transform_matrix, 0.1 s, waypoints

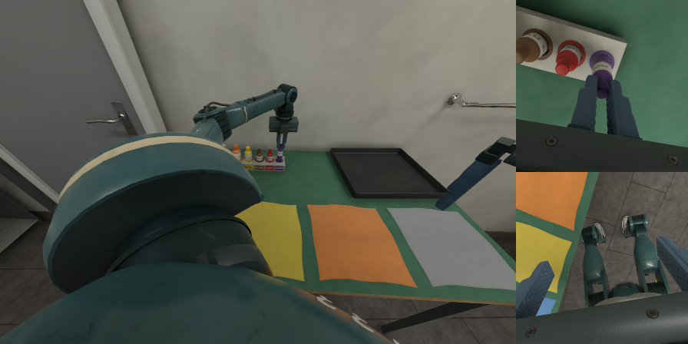R 352 15 349, 0 0 -100, 0 -100 0, 110. L 472 575 118, 0 0 -100, 87 -49 -1, 12. Base. Head 60 41. Camera 71 73 520, 37 65 -66, 87 -50 0
right matrix: 1.000 -0.001 0.000 0.352 -0.001 -1.000 0.001 0.015 0.000 -0.001 -1.000 0.349; gripper: 0.110
left matrix: 0.495 0.869 -0.004 0.472 0.869 -0.495 0.004 0.575 0.002 -0.006 -1.000 0.118; gripper: 0.012
base: 0.000 0.000 0.000
head: 1.052 0.720

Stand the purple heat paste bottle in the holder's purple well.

left matrix: 0.493 0.870 -0.006 0.471 0.870 -0.493 -0.002 0.576 -0.004 -0.004 -1.000 0.116; gripper: 0.000
head: 1.050 0.720
